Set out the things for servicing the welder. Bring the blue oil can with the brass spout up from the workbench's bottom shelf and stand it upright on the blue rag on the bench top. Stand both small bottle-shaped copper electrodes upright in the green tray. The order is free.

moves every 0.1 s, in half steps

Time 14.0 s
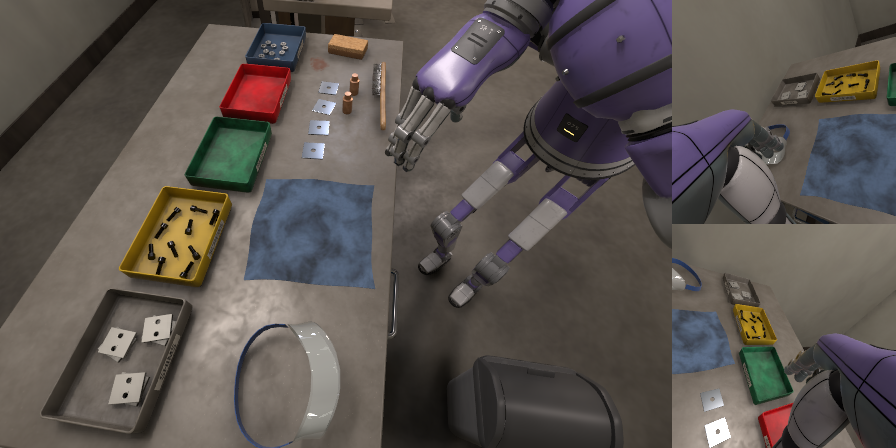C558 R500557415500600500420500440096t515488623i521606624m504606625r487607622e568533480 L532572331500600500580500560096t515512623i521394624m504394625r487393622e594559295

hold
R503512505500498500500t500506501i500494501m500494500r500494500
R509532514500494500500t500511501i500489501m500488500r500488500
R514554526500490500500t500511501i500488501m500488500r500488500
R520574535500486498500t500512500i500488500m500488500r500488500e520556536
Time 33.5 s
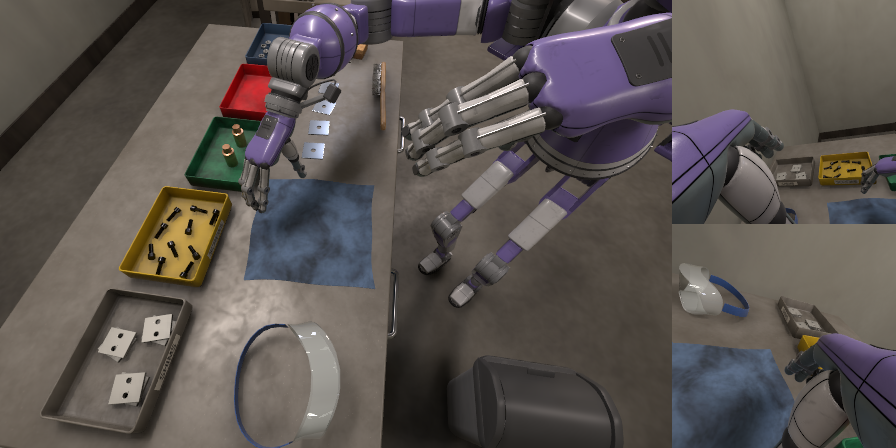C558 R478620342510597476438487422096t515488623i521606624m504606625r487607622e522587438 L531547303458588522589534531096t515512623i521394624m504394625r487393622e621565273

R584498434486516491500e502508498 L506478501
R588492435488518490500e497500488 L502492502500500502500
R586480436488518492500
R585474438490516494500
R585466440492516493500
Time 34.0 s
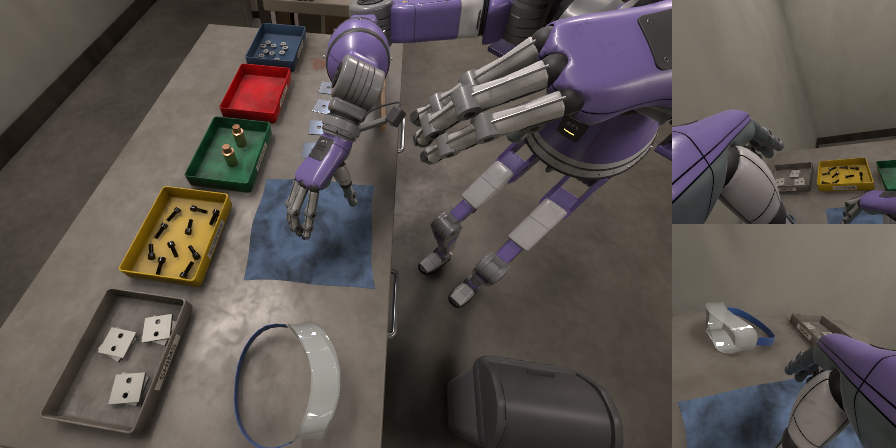C558 R501615324512593464426484435096t515488623i521606624m504606625r487607622e521588433 L532545303457587523589535530096t515512623i521394624m504394625r487393622e621564272

R586460442492516493500
R586454444493516495500
R582450447495514495500e494486428
R582454445495516495500e497480421
R586462442495518495500
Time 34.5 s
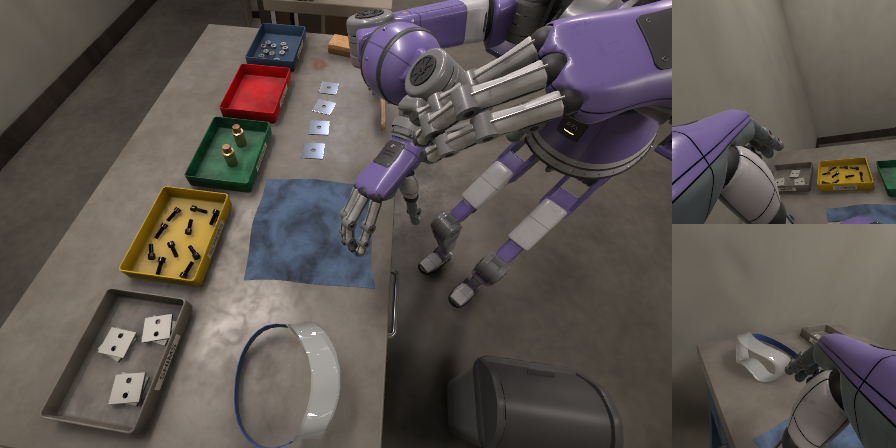C558 R524603309510590457416484448096t515488623i521606624m504606625r487607622e520587415 L532545303457587523589535530096t515512623i521394624m504394625r487393622e621564272

R586480436493520495500 L500500498
R583498432490522494500
R579520429490522492500e533518399
R571538431488524492500e541526407
R563554433486524493500e547536416
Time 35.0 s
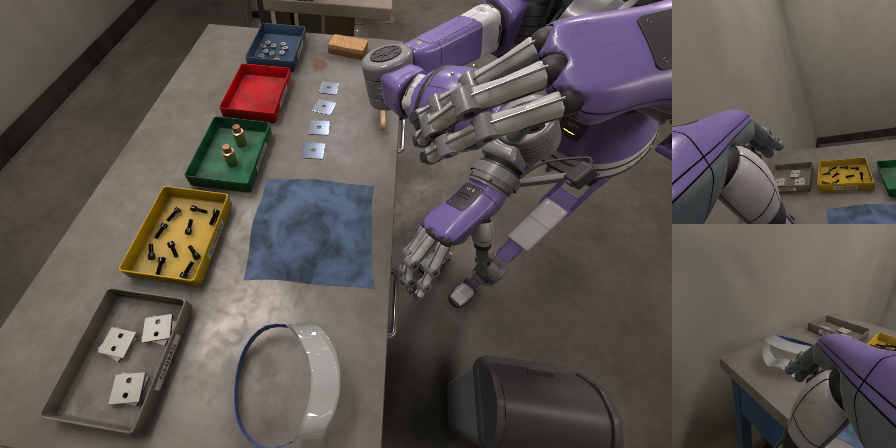C558 R544605292506585448407486466096t515488623i521606624m504606625r487607622e527590388 L531545303457587523589535530096t515512623i521394624m504394625r487393622e621564272

R557568434486524493500e553546425
R550578438488522492500e556550437
R542582441488522492500e558550446
R537588445486522493500e561552454
R533592448486520493500e558540458
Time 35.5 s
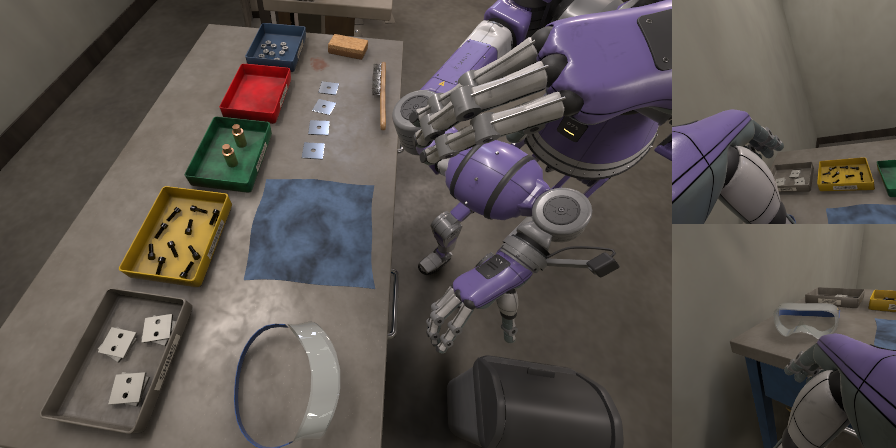C558 R557628274499578437401491491096t515488623i521606624m504606625r487607622e543603371 L531545303457587523589535530096t515512623i521394624m504394625r487393622e621564272

R528594451489518494500e556526459
R523590456489518494500e560530464
R517572466491514496500e556538477
R511550477493510497500
R504526489
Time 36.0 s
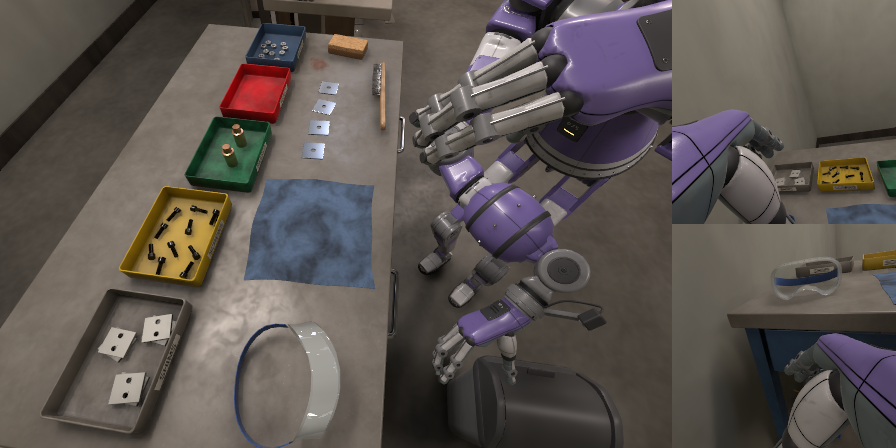C558 R562647264493573432400495504096t515488623i521606624m504606625r487607622e557611363 L531545303457587523589535530096t515512623i521394624m504394625r487393622e621564272

R500510498
hold
hold
hold
R500504500500500498500e505514503 L500506500
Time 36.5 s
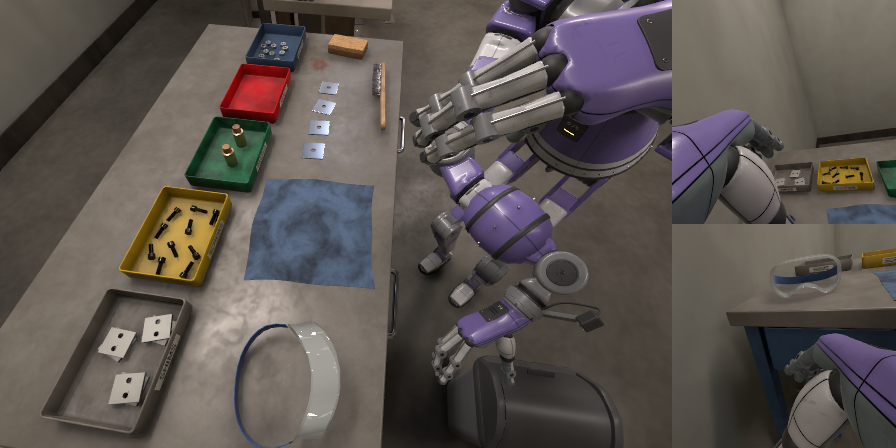C558 R562647264493572431400495504096t515488623i521606624m504606625r487607622e558612363 L531545303457587523589535530096t515512623i521394624m504394625r487393622e621564272

R500512500e512536508 L498514500e494520499
R500522500e518554508 L498522498e488532501
R500530500e518560508 L498530500e488540501
R500536500e520564508 L500536500e488544501
R500540500e522566507 L500540500e489548498
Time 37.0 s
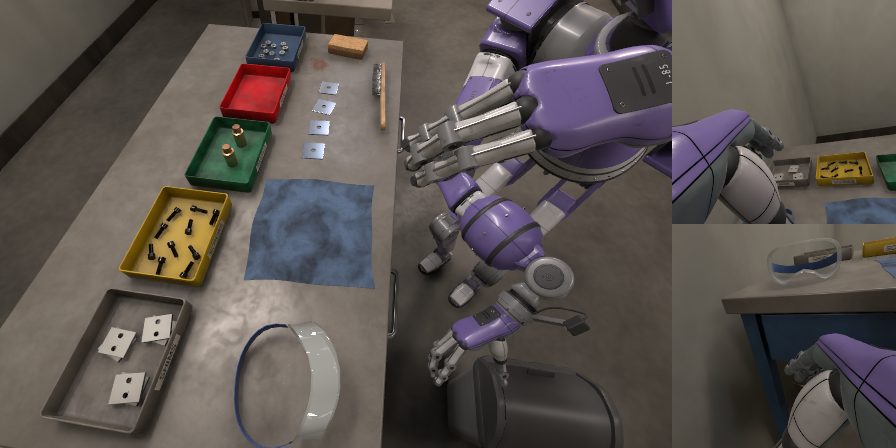C558 R562655264494573431400496504096t515488623i521606624m504606625r487607622e562625365 L531553303457587523589535530096t515512623i521394624m504394625r487393622e619573272

R500550500500500500500e524568507 L500550500e491554498
R500548500e520564506 L500546500502502500500e491552498
R500544500e517560504 L500544498e491548498
R500540500e515556503 L500540500e491544498
R500536500e511550502 L500536500e489540498
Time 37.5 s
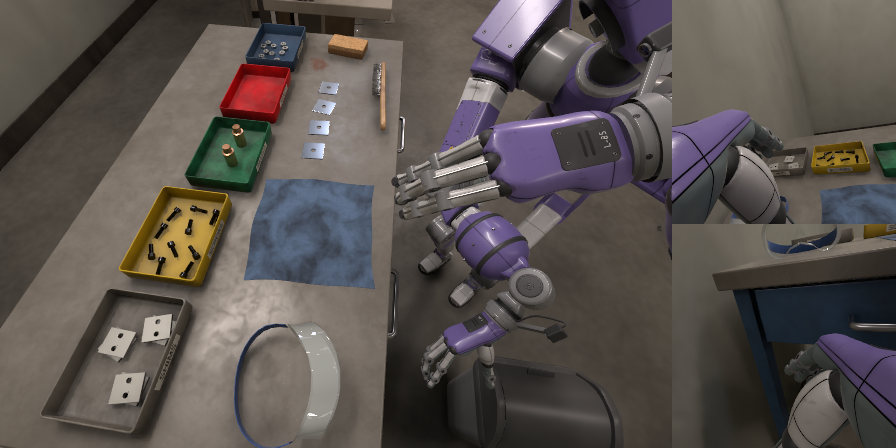C558 R562668264494573432400496504096t515488623i521606624m504606625r487607622e567642367 L531565302458587524589535529096t515512623i521394624m504394625r487393622e617587271

R500540500e511552502 L498538500e489542498
R500540500e513552501 L498540500e491542498
R500542500e513552501 L500542500e491544496
R500538500e510550500 L500538500e491542496
R500538500e510550500 L500538500e489540496
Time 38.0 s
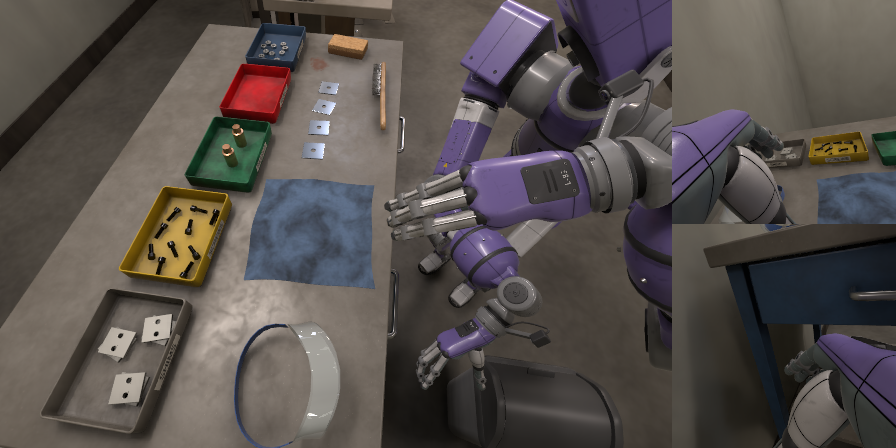C558 R562678264494573432400496504096t515488623i521606624m504606625r487607622e570656367 L531576302458587524589535529096t515512623i521394624m504394625r487393622e614599271

R500538500e510552500 L500538500e489542496
R500542500e512554499 L500542498e489544496
R500542500e512552499 L500542498e489544496
R500540500e510550500 L500540500e489542496
R500540500e510552498 L498540500e489542494
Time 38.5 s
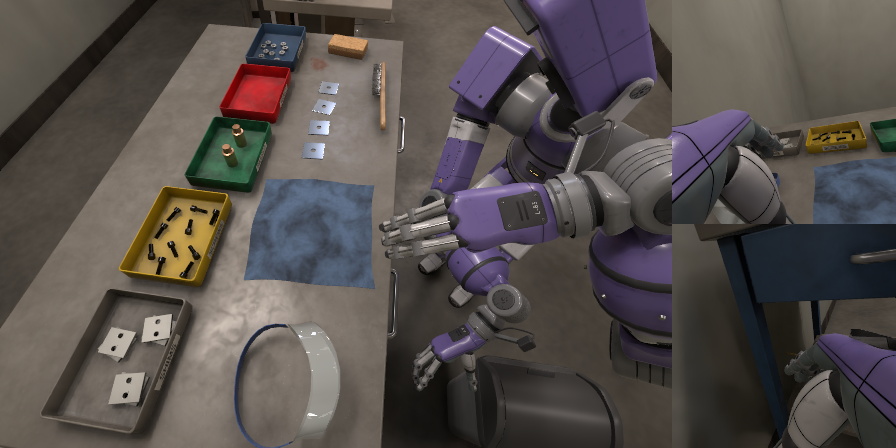C558 R562690264494573432400496504096t515488623i521606624m504606625r487607622e573670368 L531587302458587524589535529096t515512623i521394624m504394625r487393622e612611269

R500538498e510552498 L498538500e487540495
R500538500e512552497 L500538500e487540495
R500540500e512552499 L500540500e487542495
R500540500e512552497 L500540500e487542495
R500540500e512554497 L500540500e487542495
